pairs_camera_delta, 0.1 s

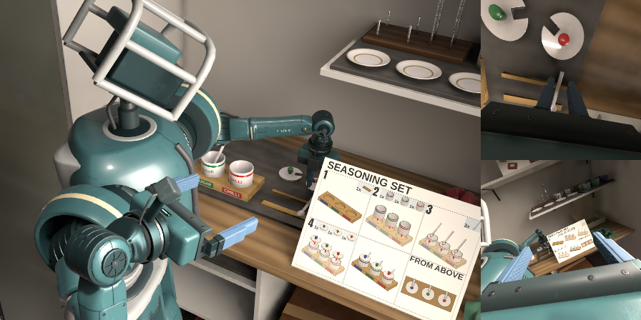R -31 62 852, 67 -25 70, 71 49 -51, 110. L 223 73 1763, -3 83 55, 88 29 -38, 24. Base. Camera 1089, 4 -84 -55

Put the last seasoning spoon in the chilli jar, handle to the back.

R: position x=+0 y=+0 z=+0 | L: position x=-1 y=+17 z=+8 rotation rx=-0.3 ry=+0.7 rz=-0.1 | base forward=+0 left=+0 turn_left=+0.0
